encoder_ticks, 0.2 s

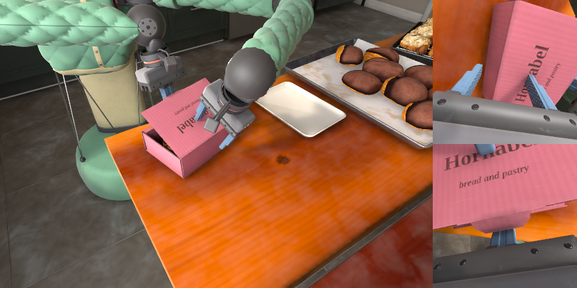R joints 102 2 -97 102 -95 74 -116, 620 307 827, 22 17 -96, 61 -80 0, 0. L joints 91 61 -87 94 117 -101 -15, 733 393 835, -38 -28 -88, -70 -54 47, 79. Torso joints 445. Base. Camera 1241 319 1270, -72 12 -68, 17 98 -1
3205,2074,948,3209,969,2890,732,0,3078,2737,1056,3123,3381,894,1876,79,445,0,0,2048

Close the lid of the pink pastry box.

3202,2073,946,3207,969,2889,731,0,3076,2737,1057,3129,3393,890,1881,80,444,0,0,2048
